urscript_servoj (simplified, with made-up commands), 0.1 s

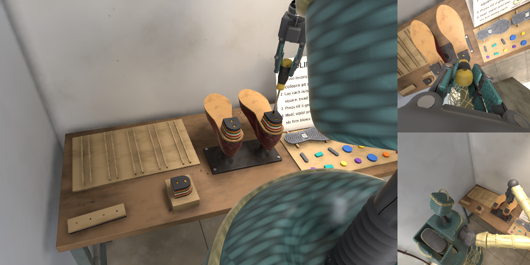R joints 117 68 87 116 -71 -105 -82, 594 -363 395, 0 0 -100, -75 -66 0, 30. Torso joints 639. Base. Camera 2 204 822, 66 -32 -67, -41 -91 3
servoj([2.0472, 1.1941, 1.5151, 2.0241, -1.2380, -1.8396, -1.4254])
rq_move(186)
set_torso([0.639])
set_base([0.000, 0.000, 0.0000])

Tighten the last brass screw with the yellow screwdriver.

servoj([2.0614, 1.1942, 1.5011, 2.0312, -1.2404, -1.8337, -0.9858])
rq_move(255)
set_base([0.000, 0.000, 0.0002])
